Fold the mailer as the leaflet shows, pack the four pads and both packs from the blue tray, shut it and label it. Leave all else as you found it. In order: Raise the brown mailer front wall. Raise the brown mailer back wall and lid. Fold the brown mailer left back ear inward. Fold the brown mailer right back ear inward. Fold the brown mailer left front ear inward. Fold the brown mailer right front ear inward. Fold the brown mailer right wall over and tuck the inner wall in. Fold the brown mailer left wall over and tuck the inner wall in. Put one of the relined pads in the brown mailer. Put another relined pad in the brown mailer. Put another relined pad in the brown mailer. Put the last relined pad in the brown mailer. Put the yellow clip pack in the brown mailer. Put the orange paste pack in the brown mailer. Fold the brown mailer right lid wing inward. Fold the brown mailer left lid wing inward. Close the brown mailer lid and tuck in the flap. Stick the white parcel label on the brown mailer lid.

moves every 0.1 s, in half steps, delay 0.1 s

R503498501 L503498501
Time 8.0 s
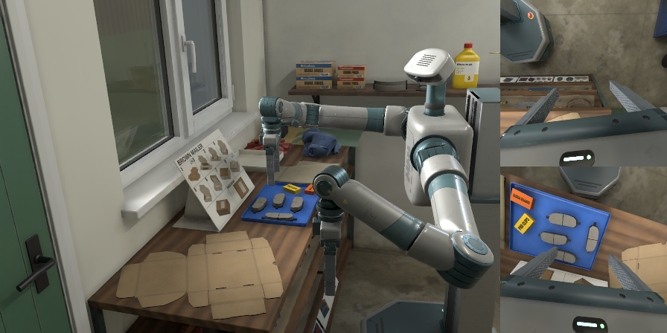C521 R514669668500600500482500402128e553628738 L544682520500600500482500402128e613651486

R503492501 L503492501
R503480501e498482496 L503478501e498478501
R503460501e499462498 L503458501e498458501
R504442503e499446498 L503440501e497440499
R504434503e498442496 L504434503e497436499
R504434503e498442496 L504434503e497434499
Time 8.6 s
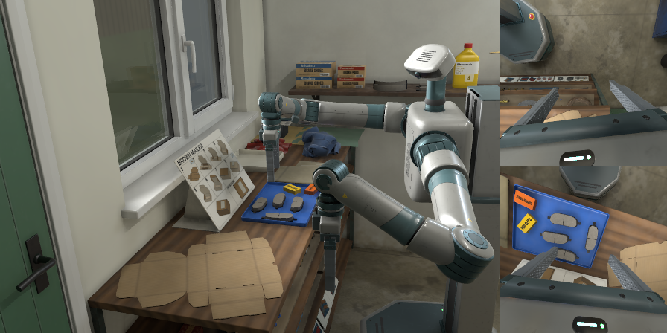C521 R514664667500600500482500402128e553623738 L544677520500600500482500402128e613646487

R501438502e498442496 L501438502e497436499
R501452502e499450498 L503450501e502444499
R503470501e499468498 L503468501e502462499
hold
hold
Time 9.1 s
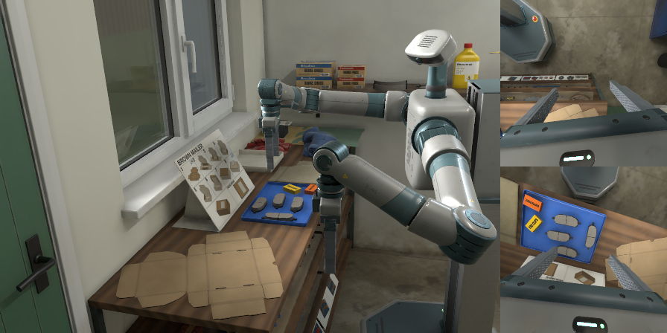C521 R514653668500600500482500402128e553612738 L544666520500600500482500402128e613635486

hold
hold
B500503500
B500509499
B500518497
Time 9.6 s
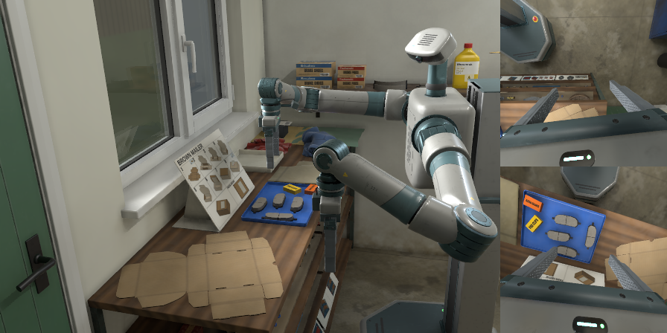C521 R514652667500600500482500402128e553612738 L544666520500600500482500402128e613634486

R501498497 B500526496
B500533495
B500540494
L503498501 B500546493
B500552492
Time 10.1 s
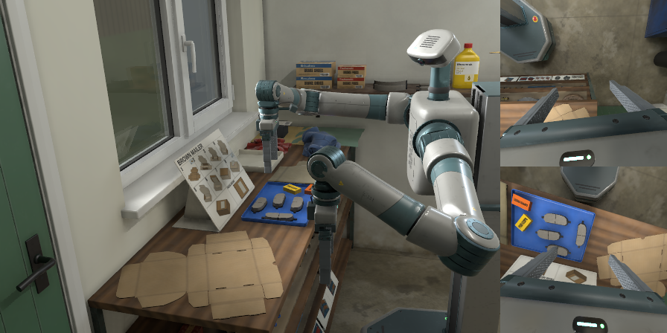C521 R511652654500600500480500402128e552612725 L539666506500600500480500402128e608635473

B500557491
B500562490
B499565490
B499567490
B500569490
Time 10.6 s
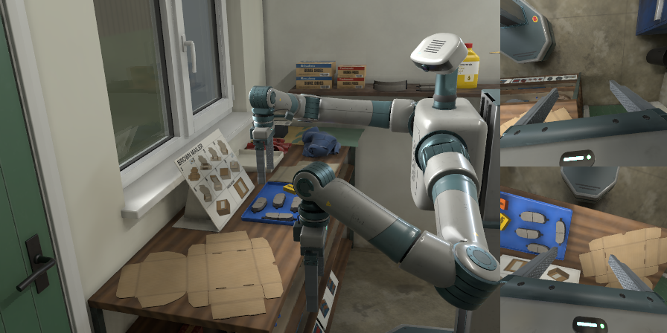C521 R506652629500600500477500403128e549612700 L529666480500600500477500403128e597635446

B500570489
B500570489
B500568490
B500566490
B500564490
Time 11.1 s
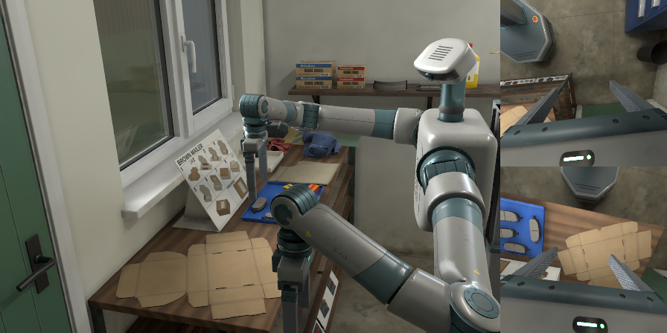C521 R499652600500600500473500404128e545612670 L516666451500600500474500404128e583634414

B500560491
B500555492
B500550493
B500544493
B500538494
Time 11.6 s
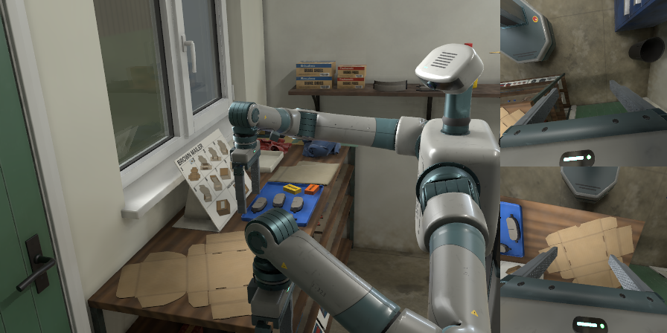C521 R492652577500600500471500404128e540612644 L505666427500600500471500404128e570634388

B500530495
B500523496
B500515498
hold
hold
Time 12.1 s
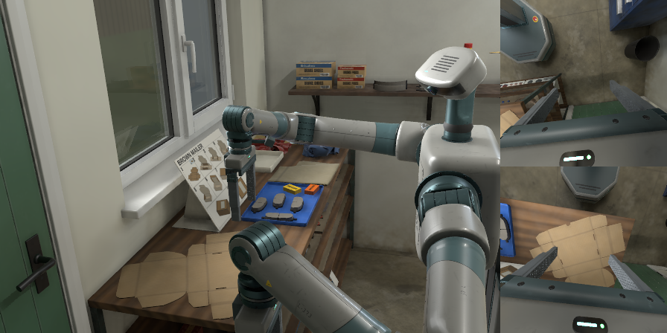C521 R489652567500600500469500405128e537612632 L499666417500600500469500405128e563634375

hold
hold
hold
hold
hold
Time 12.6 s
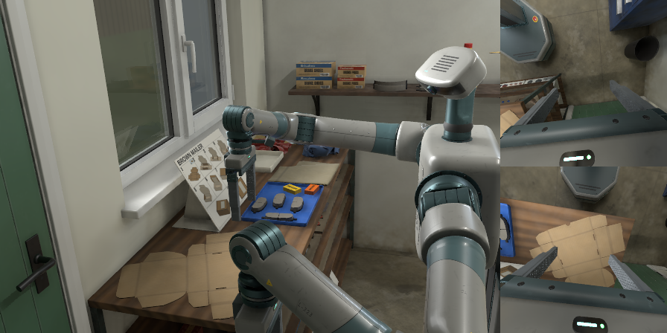C521 R489652567500600500469500405128e537612632 L500666417500600500469500405128e564634375

hold
hold
hold
L503500501500498500500
L500502504502496499500
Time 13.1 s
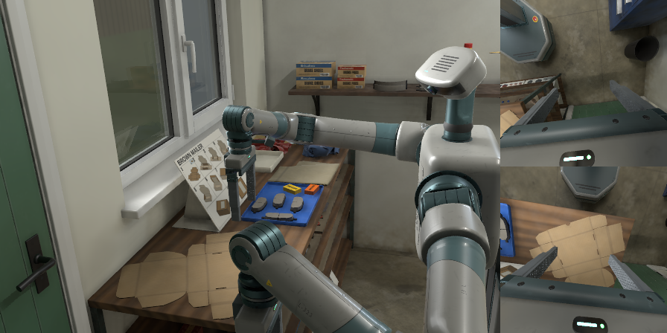C521 R489652567500600500469500405128e537612632 L500666417500600500469500405128e564634374

L499508507504494500500
L494512512508490498500e498510501
L494516516511486499500e497518504
L490522520514482498500e491524509
L488526526516478497500e491524509
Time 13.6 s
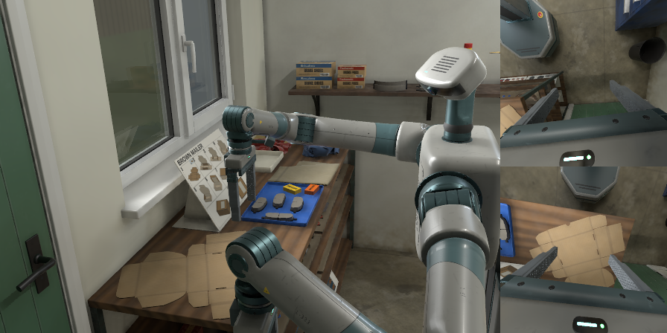C521 R489652567500600500469500405128e537612632 L498668419501600505475505403128e563636375

L484530532518474496500e491526509
L480534538519472493500e484534514
R503498501 L477536544521470492500e483536515
L474540552523468492500e480540518
L470542558524464491500e477544522
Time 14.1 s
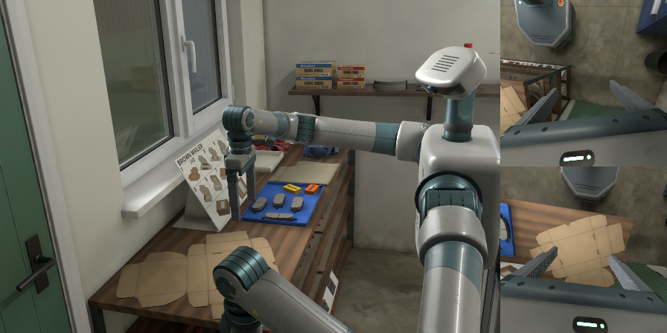C521 R489652567500600500469500405128e537612632 L494675426503598518494518402128e561642377

L465542567525462488500e472544524
L463542575526462485500e467546529
L458542584527462483500e461546534
L455540592526462481500e456546538
L452536600526460481500e452544543
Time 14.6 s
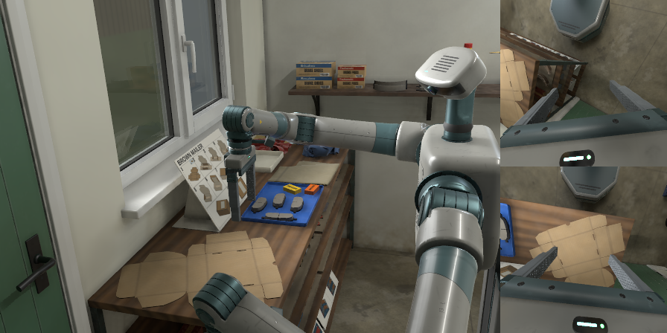C521 R489652567500600500469500405128e537612631 L486685440506593536523534409128e556651382

L450532605525460477500e448540545
L447528613524460475500e442538550
L446524619523462474500e435532555
L446518625520464473500e433528558
L445514628518464474500e430520562
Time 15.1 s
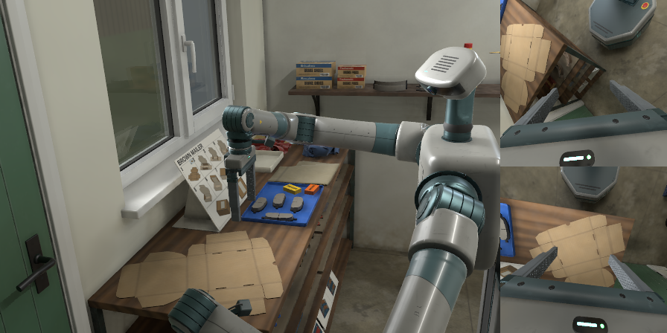C521 R489652567500600500469500405128e537612631 L476692462510584554553541426128e545658391

L446508629516466473500e427514566
L446502629513466472500e427504566
L448498629510468471500e426498568
L450494628507468472500e426490568
L453490624505470473500e428482567
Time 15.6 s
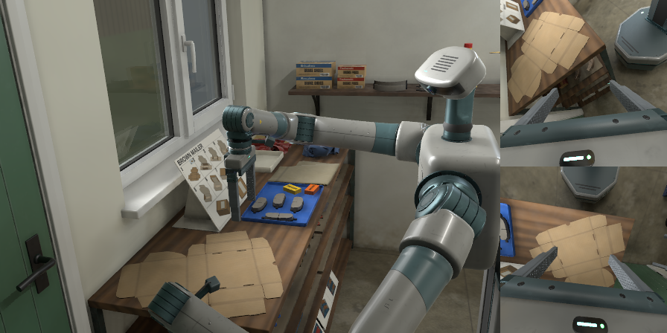C521 R489652567500600500469500405128e537612631 L464693488513576564576533444128e530661404

L454486619501472475500e431474566
L457484611500472476500e434472567
L458482604499472479500e438468565
L459480597498472481500e441466563
L460480590496474482500e446458559
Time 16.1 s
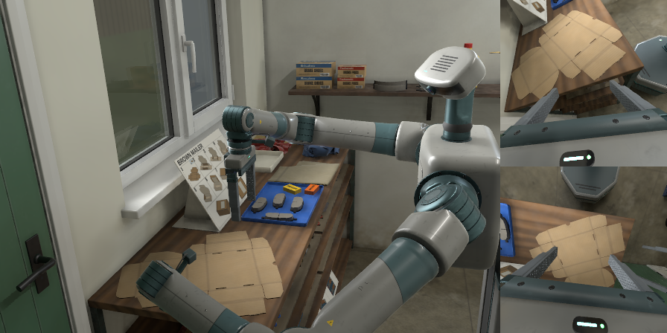C521 R489652567500600500469500405128e537612631 L455691511514573567590518461128e516656417

L463478582495476485500e450458557
L465478572493476486500e455458554
L468478564495478489500e460458550
L469478557495480489500e466456545
L472478549494482492500e470458541
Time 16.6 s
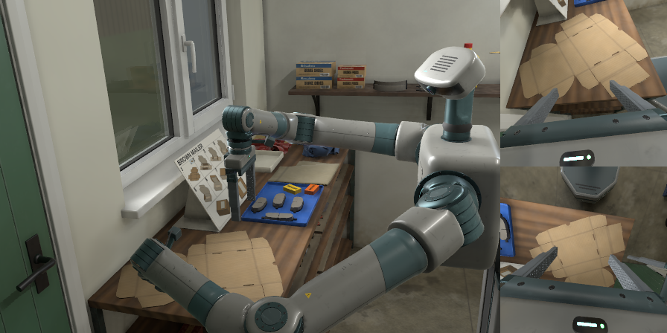C521 R489652567500600500469500405128e537612631 L447688527511574566597506477128e506647428

L475480541495482494500e473464537
L478482533496484495500e478470533
L482484526496488497500e482476528
L485486520496490497500e485480525
L492488515e488486521
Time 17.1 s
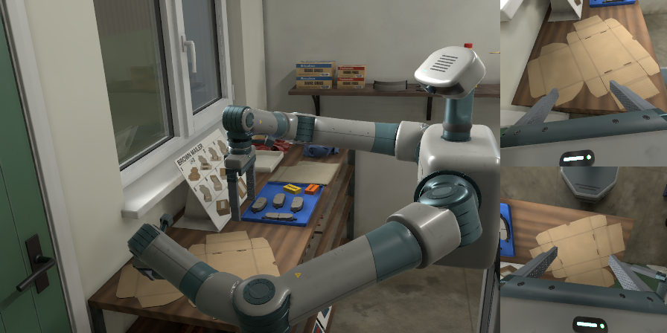C521 R489652567500600500469500405128e537612631 L442684534508576565599501487128e501639434

L494492512
L500494504500498500500
hold
L503498501
hold
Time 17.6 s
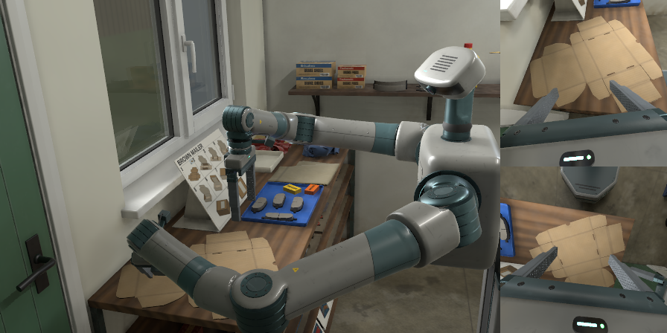C521 R489652567500600500469500405128e537612631 L441683536507576564599500490128e500637436

hold
hold
hold
L505494502
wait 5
R504500500499500498500
R508502498496502497500
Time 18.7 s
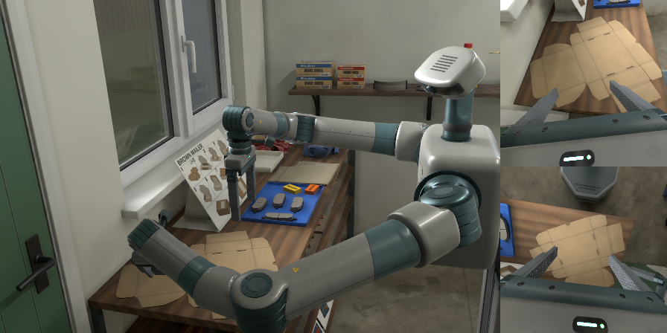C521 R489652567500600500469500405128e537612631 L441683536507576564599500490128e500637436

R513508498493502494500
R518512496490504494500
R523516493487506491500
R529518491485508487500
R532520489481510483500
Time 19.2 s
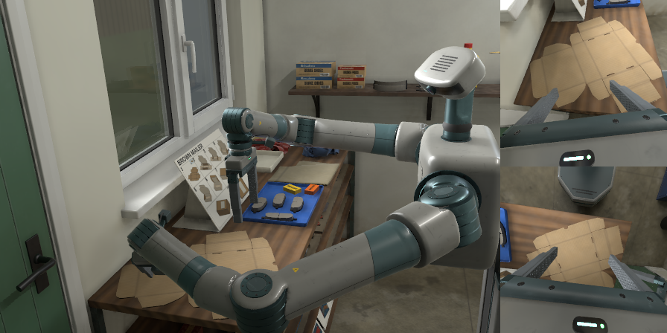C521 R491654566504600495467497405128e538614633 L441683536507576564599500490128e500637436

R538522487477510480500
R541522485475512476500
R546522485473514475500
R552520484471516472500
R556518482469518468500
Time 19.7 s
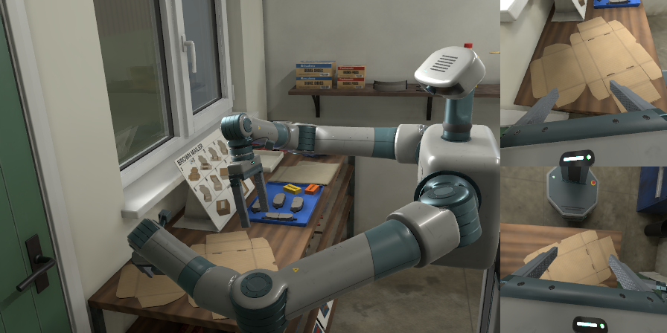C521 R498659563517596480459488410128e540623637 L441683536507576564599500490128e500637436

R559514483467520463500
R561508484465522459500
R562502486462522458500
R564496490461524454500
R564490494461524450500
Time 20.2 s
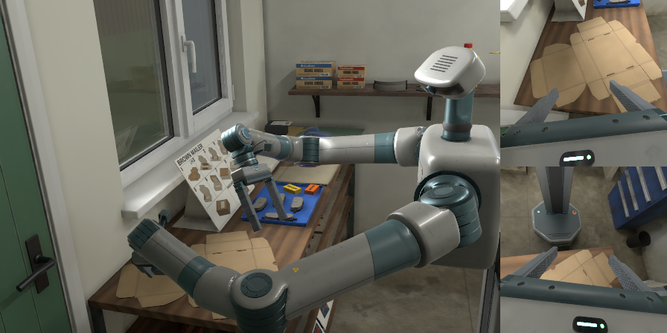C521 R509662560535582455443481420128e545637643 L441683536507576564599500490128e500637436

R562482500461526445500
R560474505460526444500
R557466513458526440500
R553460524457524436500
R547452533458524434500
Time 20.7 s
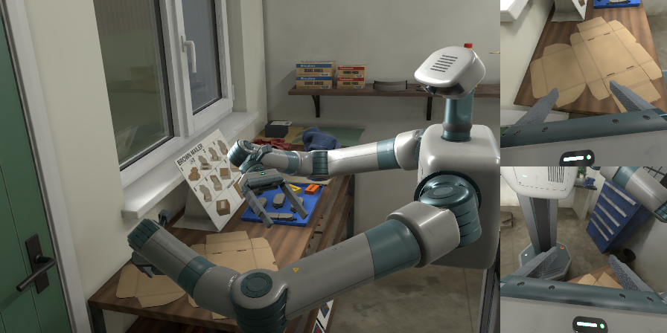C521 R521658559548550428423486438128e556653651 L441683536507576564599500490128e500637436

R540446543456524430500
R531442556457524427500e588582531
R516432566454526418500e592584527
R482418564456528408500e585576515
R439408549459530400500e561560502
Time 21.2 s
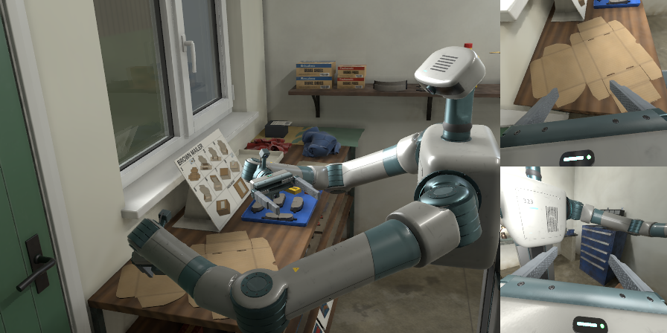C521 R528648568546501411412511454128e573670659 L441683536507576564599500490128e500637436

R398402528465528397500e526544485
R367402510470524399500e499530474
R348404501472518398500e477520465
R337408502470514399500e466512461
R333416508465508397500e462510458
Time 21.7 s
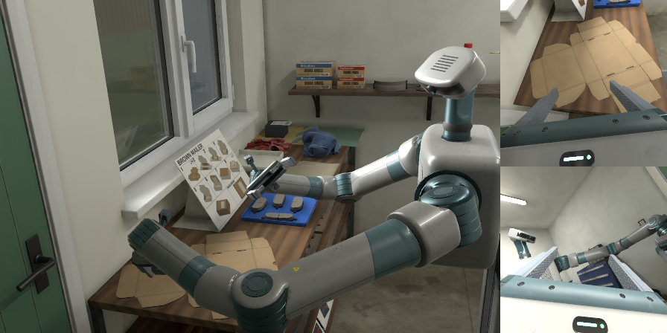C521 R509629574513457411429559461128e580678658 L441683536507576564599500490128e500637436

R331424518460506397500e462510456
R330434529454502398500e461508454
R332446538448498399500e463508454
R334458546440494398500e463506454
R340474549435492400500e464506453
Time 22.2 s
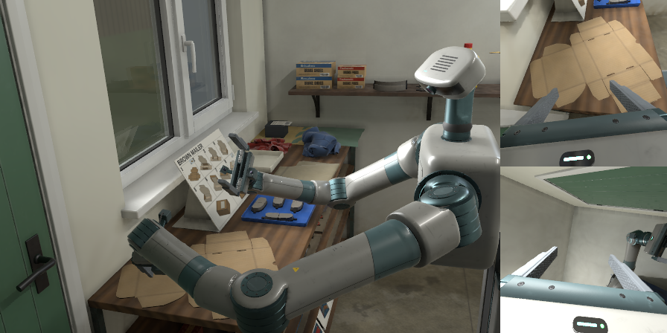C521 R475615579473439426481579442128e572680650 L441683536507576564599500490128e500637436

R344488554429490401500e464504453
R352504557424490405500e466504452
R358520556419488408500e465502450
R368536554413488410500e465502450
R378550551411488414500e465500450
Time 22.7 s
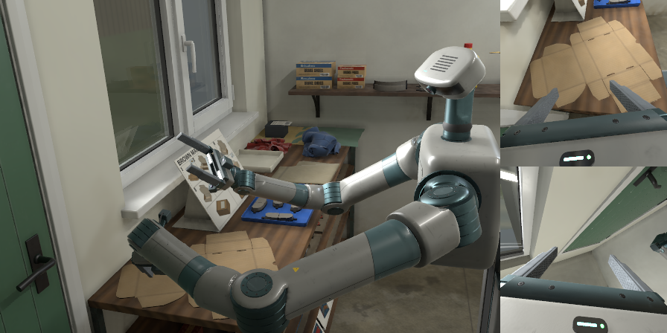C521 R443613590435441452530537412128e566680641 L441683536507576564599500490128e500637436

R389562546408490417500
R401574538407492420500
R413584530404494424500e467494449
R426592522405498425500e468492451
R440600513405500430500e468492451
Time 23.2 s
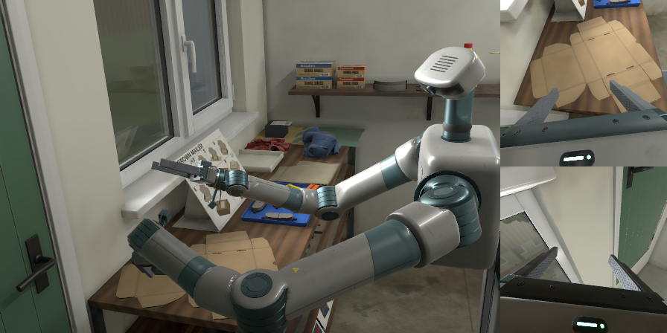C521 R420626599409464478537457417128e559680632 L441683536507576564599500490128e500637436

R452604505407504434500e471492452
R463608497407506435500e471490452
R473606490411510438500e471488454
R486604484414514439500e472486456
R496600482417516442500e474486459
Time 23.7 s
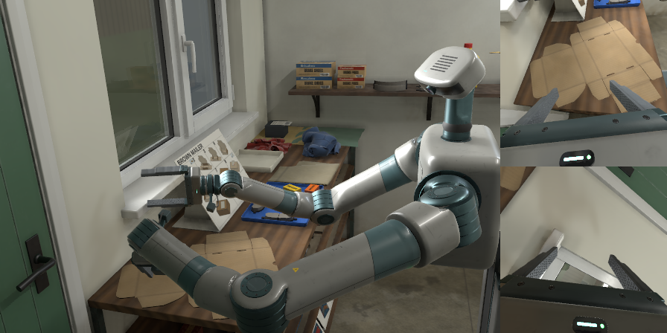C521 R410648600400501492502406466128e554679623 L441683536507576564599500490128e500637436

R506594484421520445500e476484463
R515588489424522447500e479484470
R522582496428524450500e483484477
R528574507429528454500e487486486
R531568514433528457500e488486493
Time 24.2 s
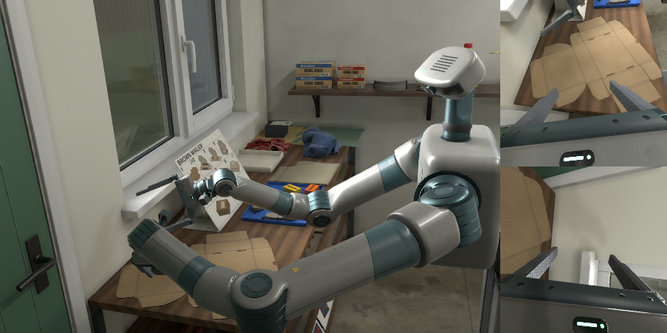C521 R410668597407535494464409523128e550677616 L441683536507576564599500490128e500637436

R534560521439530460500e491488500
R538552529443530463500e494488505
R545570543445534459500e501496511 L503498501
R552588555445536458500e506506513
R562606566444542451500e510512511
